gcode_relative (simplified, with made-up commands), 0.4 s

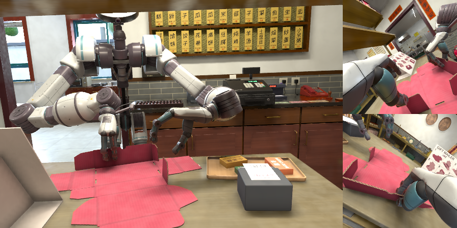R 658 -62 43, 12 -1 -99, 98 -16 11, 0, tips 18 46 153, 34 60 153, 6 68 153. L 841 126 136, 10 -58 -81, -15 80 -59, 70, tips 21 -12 153, 30 -103 155, 6 -103 154. Base. Camera 1620 1 386, -96 18 -19, 19 98 -4

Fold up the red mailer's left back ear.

T2 G91 G1 X-39.7 Y43.5 Z3.2 A-1.3 B-0.1 C0.0 S70.4
